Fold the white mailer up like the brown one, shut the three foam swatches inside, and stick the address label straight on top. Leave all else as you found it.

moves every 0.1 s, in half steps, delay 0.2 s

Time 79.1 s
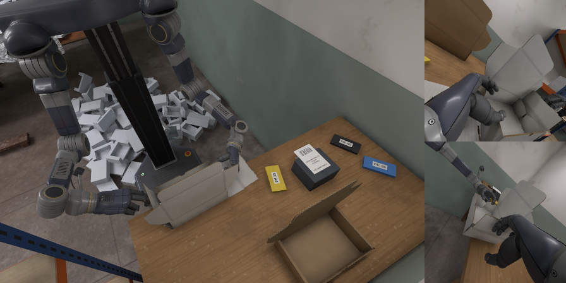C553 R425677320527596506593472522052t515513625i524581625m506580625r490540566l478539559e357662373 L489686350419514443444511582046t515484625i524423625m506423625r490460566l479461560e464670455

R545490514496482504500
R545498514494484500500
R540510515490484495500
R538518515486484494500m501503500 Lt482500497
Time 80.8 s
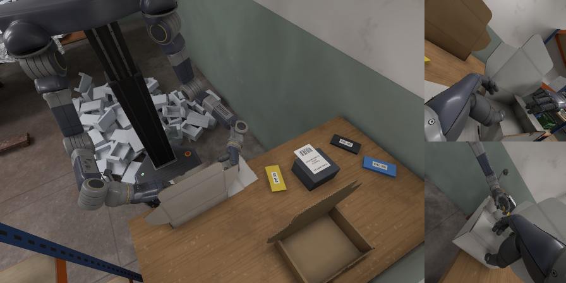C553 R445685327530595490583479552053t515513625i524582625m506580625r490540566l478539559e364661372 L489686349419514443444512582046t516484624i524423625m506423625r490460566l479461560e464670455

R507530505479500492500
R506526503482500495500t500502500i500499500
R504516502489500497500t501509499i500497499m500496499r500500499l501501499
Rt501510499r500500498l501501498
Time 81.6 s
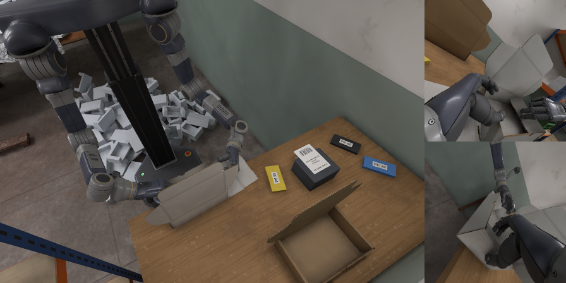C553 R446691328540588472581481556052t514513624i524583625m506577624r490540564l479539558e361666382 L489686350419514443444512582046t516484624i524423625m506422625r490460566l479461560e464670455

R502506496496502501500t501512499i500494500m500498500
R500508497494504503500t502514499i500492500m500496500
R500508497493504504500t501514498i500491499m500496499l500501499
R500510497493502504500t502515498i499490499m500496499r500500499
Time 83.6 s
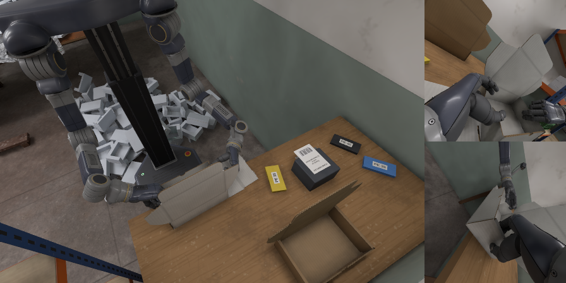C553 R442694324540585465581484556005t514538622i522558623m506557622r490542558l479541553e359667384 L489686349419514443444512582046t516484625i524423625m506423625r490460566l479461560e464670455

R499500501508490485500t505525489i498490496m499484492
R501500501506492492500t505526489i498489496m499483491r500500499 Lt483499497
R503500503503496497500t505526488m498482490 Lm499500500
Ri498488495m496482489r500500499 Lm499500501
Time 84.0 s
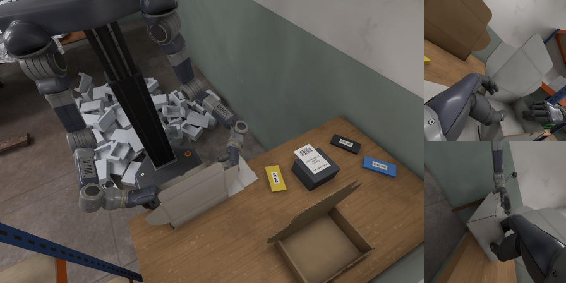C553 R441694324552582474575472560004t514539622i523558624m507558624r490543557l478541552e359666383 L489686350419514443444512582046t516484625i524423625m506423625r490460566l479461560e464670455

hold
R503500503500500500500t504523490i499490496m499485492l500501499 Lt483504498i500495500m498495501
R504500502500504506500t504515494i500494498m500488494r500501499 Lt482515497i500487500m498486500
R506500503497508511500t503509497i500497499m500491495 L497514500t481527496i500479500m498474499
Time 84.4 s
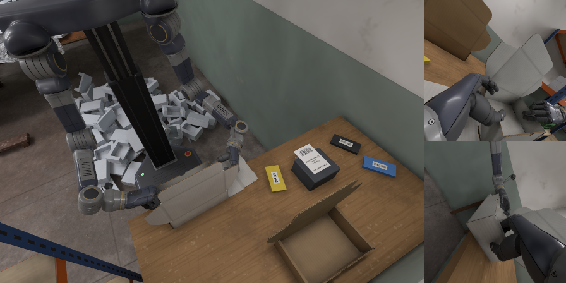C553 R441694324553581475574471561004t514540622i522558624m505558624r490543557l478541552e359666382 L489686350419514443444512582046t516483624i524423625m507422625r490460566l479461560e464670455

R505500506495508515500t502506499i500499500m499492496 L498500504t482535492i500478500m497465497
R504500504495508518500t502503500i500501500m500494497 L501484513500502497500t484534490i500485499m497469495
R506500503495510515500t502502500m500495498 L514474525506502486500t486524490i500492499m497480495
R504502502496508514500t502501500i500502501m500496499 L528472534513504475500t491512493m501500500
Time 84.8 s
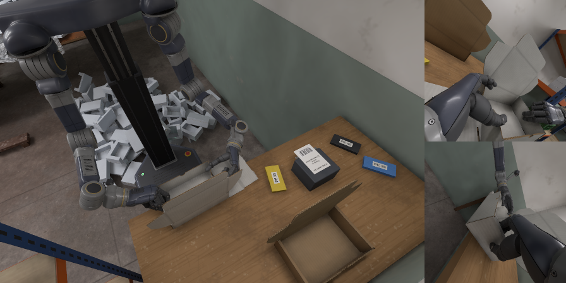C553 R441694324545584471578478558005t514538623i523559624m506558624r490544556l478542551e359667383 L489685349419514442444512582084t513499625i524402625m506398626r490460566l479461560e464670455

R500500503497506508500t502501500i500500501m500497499r500499500l501499501 L540472542519504464500t495503497m502511503
Rt501500500m500498499r500499501 L546472548522504456500t499500500m503513504
R497502500500500500500i500500499r500499502 L544474549525506453500t503496503e531492513
Rt501502500i500499499m499496499l501499502 L542478546525506456500t510493506m501503501
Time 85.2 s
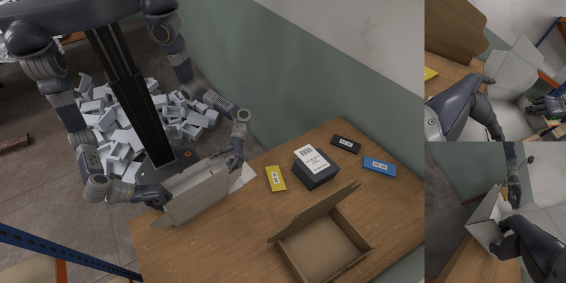C553 R442694324535587466583488554008t515536624i523560625m507558624r490543556l478542551e359667384 L496680357424538447448513584096t500521615i524395625m505388624r490460566l479461560e465670458

R497500500r500499502 L536482537522504464500t511493506
L524486527515502475500t509494504
Rm500497499l500500501 L511492515509502486500t507497502
Rt501502499r500500501l500500501
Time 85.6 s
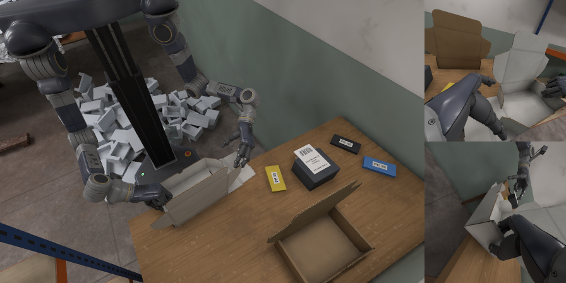C553 R442694324535587466583488554008t515536624i523559624m506558624r490542558l479541553e359667383 L505677366437565458454513588096t508515621i524395625m506394626r490460566l479461560e469669459

hold
Rr500500501
L497500500
hold
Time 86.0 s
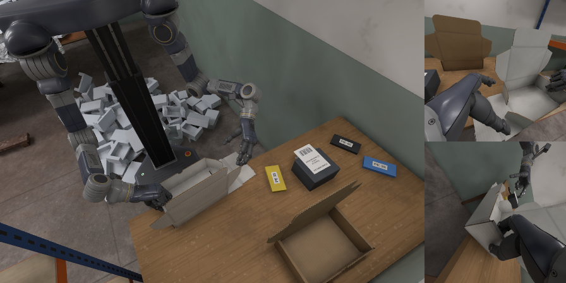C553 R442694324535587466583488554008t515535624i523559624m506558624r490542560l478540554e359667383 L506676368440570461456512589096t515512623i524395625m506394626r490460566l479461560e471668460

R499506501t501506499i500499500m500495498
R499516501t501507499i500498500m500494498r500501498l500501499
R499522501t501507498l500501498
R499522501i500498500m500494498r500501497
R499518501t502507498m499493497l500500498
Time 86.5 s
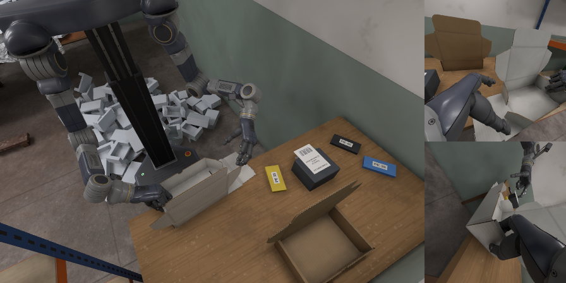C553 R442696324535587466583487554006t514537624i523558624m506557624r490542558l478541553e359667384 L506676368440570461456512589096t515512623i524395625m506394626r490460566l479461560e471668460

R499524501
R497526503r499500499
R497528503t502510497m500497499
R497528503
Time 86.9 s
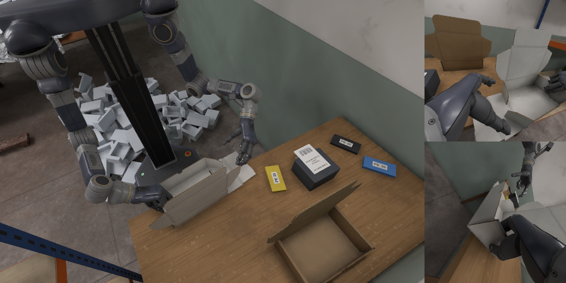C553 R442696324536587465583487554006t514536624i523557625m506556624r490544557l478541551e359667384 L506676368440570461456512589096t515512623i524395625m506394626r490460566l479461560e471668460

hold
hold
hold
L497498494506508489500t500492502i500509501m500508500
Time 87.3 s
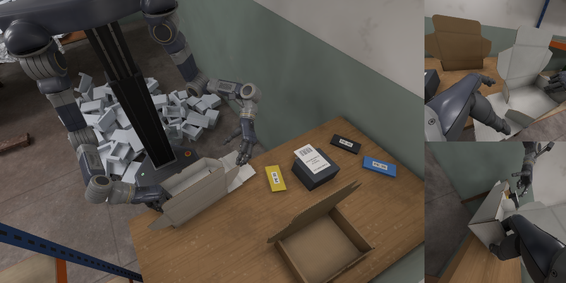C553 R442696324536586465583488554006t514536624i523557625m506557624r489544556l478541551e359667384 L506676368440570461456512589096t515512623i524395625m506394626r490460566l479461560e471668460

L493496490512516478500t500488502i500512501m500512500
L489494485520522468500t500487501i500512500m500511500
L488494484526526463500t500489500i500509500m500511500
L487494482526530460500t500491500i500508500m500511500
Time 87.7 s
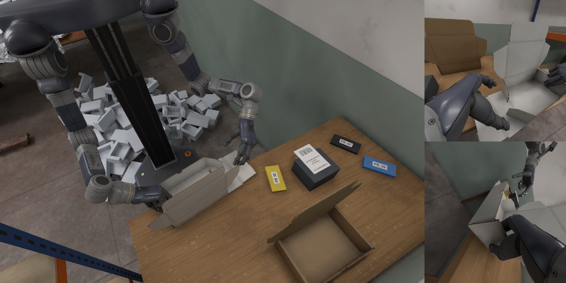C553 R442696324536586465583488554006t514536624i523557625m506557624r489544556l478541551e359667384 L506676367445578470464511593084t515503625i524406626m506403626r490460566l479461560e474667459

L487496480526530460500t500496500i500504500m500505500
L487500482526528460500t500496500i500503500m500505500
L488508484523524466500t500497500i500502500
L489528485515516478500t500501500i500499500m500501500e522486486
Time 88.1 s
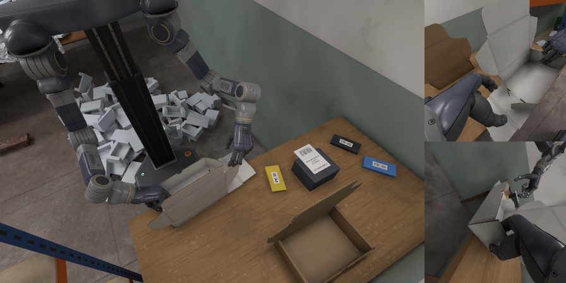C553 R442696324536586465583488554006t514536624i523557625m506557624r489544556l478541551e359667384 L504676364468595497487498599065t515494625i524414626m506413626r490460566l479461560e486662454

L494546487508508490500t500497500i500502500m500502500r500500499l500500499
L496554490502502496500t500499500i500501500m500501500r500499500l501500500
L493552490500502497500t500497500i500501500m500502500r500500499
L481540488501506499500t500499500m500500499r500500501
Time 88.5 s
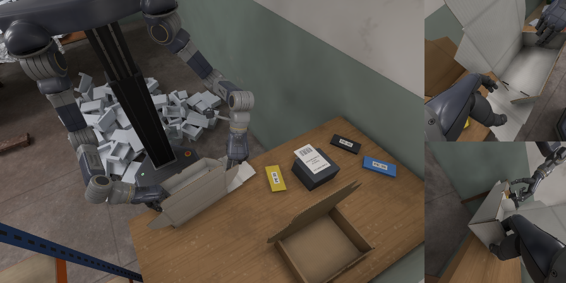C553 R442696324536586465583488554006t514536624i523557625m506557624r489544556l478541551e359667384 L503683362482598509496490599061t515492625i524415626m506415626r490460566l478461559e491658451

L470524484503512500500
L461510481504516502500m500499500
L460502477506520500500
L462500470507526499500
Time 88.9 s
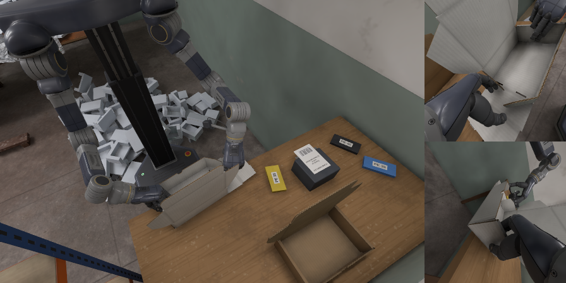C553 R442696324536586465583488554006t514536624i523557625m506557624r489544556l478541551e359667384 L498691359483598512503488599059t515490625i523416626m506416625r490460566l479461560e489660450

L466500463507528499500
L475502461507526499500
L484504458507522499500
L491502460504514499500
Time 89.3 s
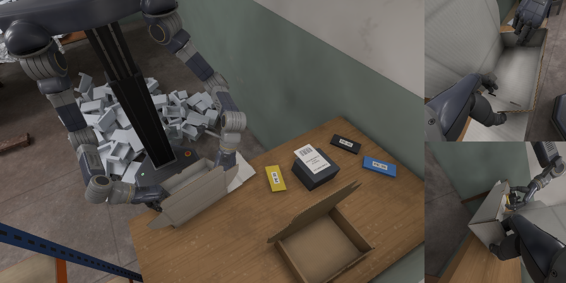C553 R442696324536586465583488554006t514536624i523557625m506557624r489544556l478541551e359667384 L491691353487597520521483596059t515490625i523416626m506416625r490460566l479461560e493656442

L496502463501510499500
L500502467500506500500
Rr500499500 L501500475501504501500l499500500
L501490501500500500500
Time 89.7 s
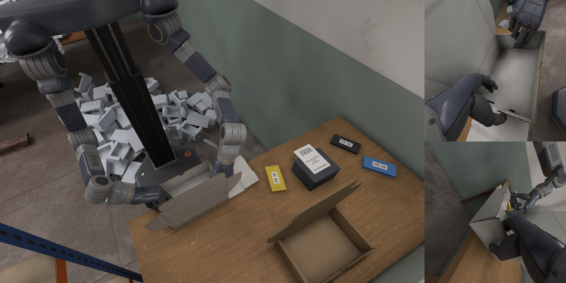C553 R442696323536586465583488554006t515536624i523557625m506556624r489544556l478541551e359667384 L489692345490596524531480593059t515490625i523416626m506416625r490460566l479461560e495650432

L504478529500496500500e510506529
L505470544499492501500
Rl500501500 L506460546497490500500l501500500
L507440540496480501500
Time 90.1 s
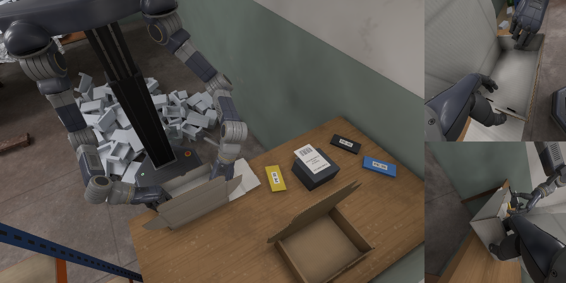C553 R442696323536586465583488554006t515536624i523557625m506556624r489544556l478541551e359667384 L490688347489597524530480593059t515490625i523416626m506416625r490460566l478461560e497649432

L509424537493474504500
Rl501500500 L515450564488488505500
L525486596484504503500
L523508609484512503500
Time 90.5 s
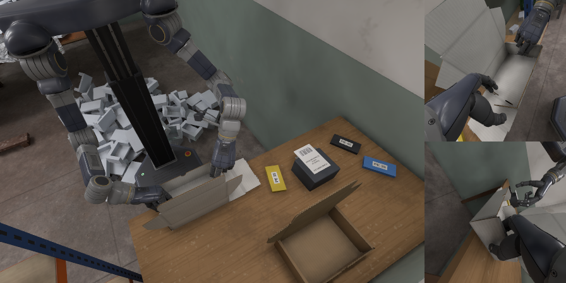C553 R442696323536587465583488554006t515536624i523557625m506556624r489544556l477542551e359667384 L492675356485598516517486598060t515490625i523416626m506416625r490460567l479461560e497652441

L518518600484514503500e442538576
L511532571489512502500
L505544541494508503500
L499554517
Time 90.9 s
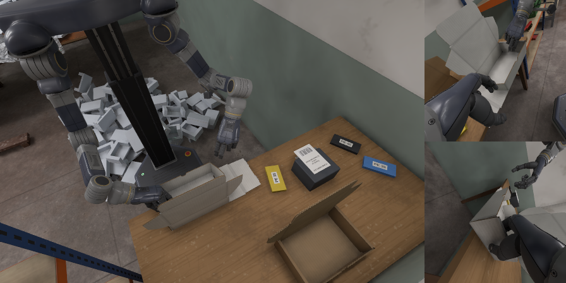C553 R442696323535587465583488554006t515536624i523557625m506556624r489544556l478542551e359667384 L496677377484599505524499597060t515490625i523416626m506416625r490460567l479461560e486662458

L499556501
L498548489503502497500
L495536477506504497500
L491520463509506498500
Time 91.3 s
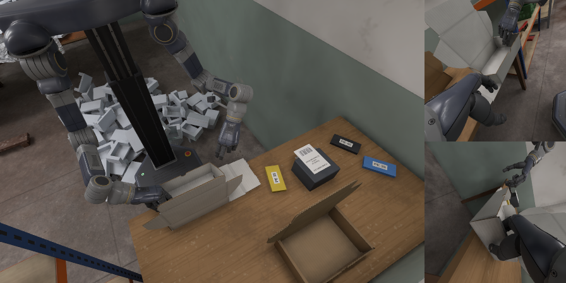C553 R442696323536587465583488554006t515536624i523557625m506556624r489544556l478542551e359667384 L496688380483598504527500596060t515490625i523416626m506416625r490460567l479461560e477666462

L488504451513506496500
L481496450514508495500
L475494452516510494500
L467496460517510492500
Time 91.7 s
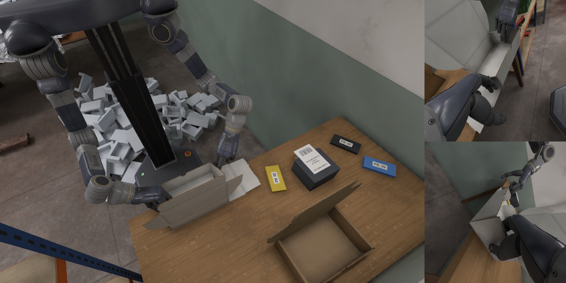C553 R442696323536587465583488554006t515536624i523557625m506556624r489544556l478542551e359667384 L494692372486598513531492595059t515490625i523416626m506416625r490460567l479461560e483663458

L459496464517510492500
L453498472519510494500e525474453
L451500482519510494500
L455500495514508495500
